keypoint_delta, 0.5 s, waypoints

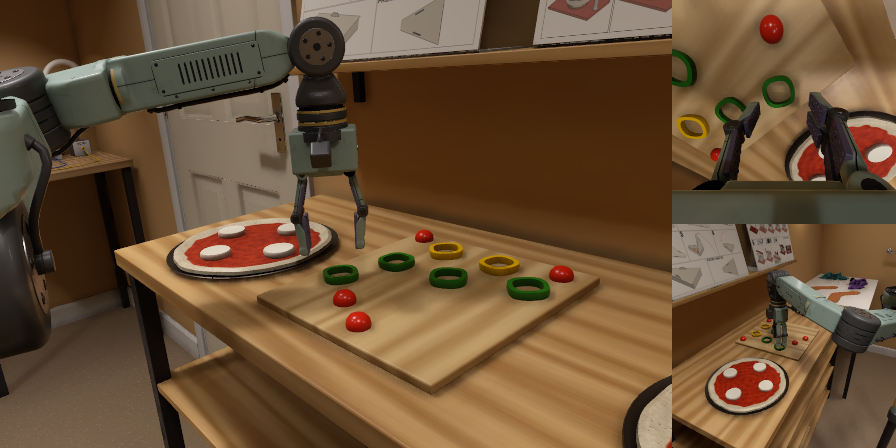R -25 232 701, -1 100 0, -100 -1 4, 61. Base. Camera 300, -2 29 96, 100 8 0

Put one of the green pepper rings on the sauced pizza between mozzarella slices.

R507504491505499499496500499 B499500500
